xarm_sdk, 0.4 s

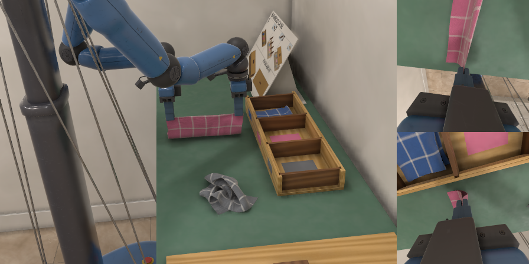R 466 149 96, 0 1 -100, -6 -100 -1, 2. L 233 162 96, 0 0 -100, -5 -100 0, 2. Base. Camera 277 -1321 825, 3 88 -47, 100 -7 -7
right.set_servo_cartesian([466.3, 149.0, 95.8, -179.6, 0.0, -3.3])
right.set_gripper_position(20)
left.set_servo_cartesian([232.8, 161.9, 96.0, -179.9, -0.1, -3.1])
left.set_gripper_position(21)
base.move(0.0, 0.0, 0.0)

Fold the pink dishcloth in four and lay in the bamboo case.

right.set_servo_cartesian([465.0, 100.5, 46.4, -179.6, -0.2, -3.3])
right.set_gripper_position(0)
left.set_servo_cartesian([229.9, 113.3, 46.3, -180.3, -0.2, -3.1])
left.set_gripper_position(0)
base.move(0.0, -0.1, 0.0)
